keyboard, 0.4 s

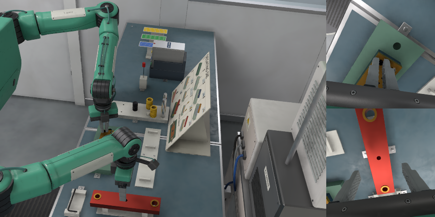R -57 935 718, 0 100 -1, -9 -1 -100, 78. L -174 1005 1064, 1 100 1, 95 -1 31, 8. Base. Camera 1070, 5 63 77, 100 -7 0

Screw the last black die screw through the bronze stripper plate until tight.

L> z10
